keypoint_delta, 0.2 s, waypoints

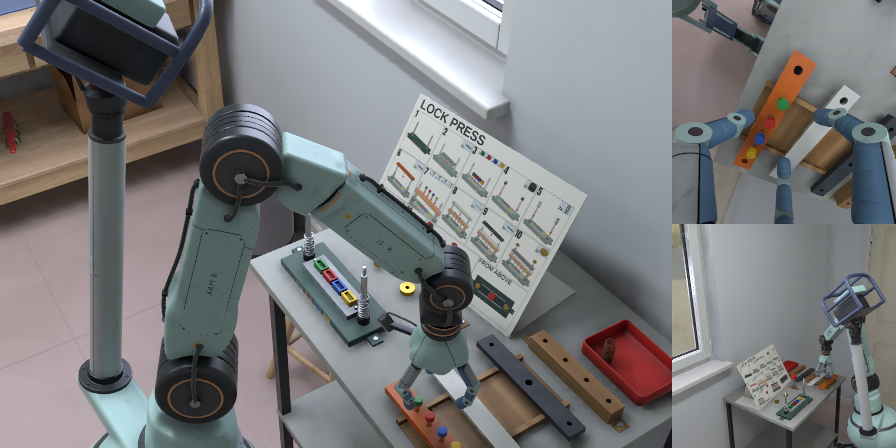R 152 1099 861, 0 100 0, 85 0 52, 76, tips 0 -46 146, 40 23 147, -40 23 146. Base. Camera 1990, 0 65 76, 100 0 0

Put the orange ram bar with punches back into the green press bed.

R507508470498500494506500498t500500500i500500500m499500500 B500500500
